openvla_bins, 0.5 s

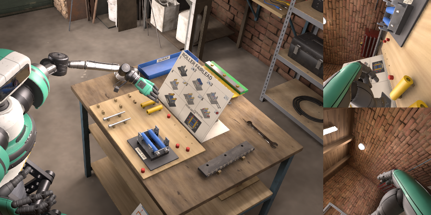R -322 196 1018, 73 -49 47, 67 44 -59, 96, tips 15 -12 123, 21 106 124, 4 106 125, -13 107 122, -28 104 102. L -38 -42 2045, 53 49 70, -57 -40 71, 23, tips 15 -20 125, 15 -74 125, 6 -43 75, -10 -40 66, -21 -39 60. Base. Camera 1417, 8 -75 -66

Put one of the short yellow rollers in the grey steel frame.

128 128 128 128 128 128 255 128 128 128 128 128 128 128 128 128 128 128 128 128 128 128 127 141 142 127 132 128 61 128 128 128 128 128 128 128 128 128 128 128 128 128 128 128 128 128 128
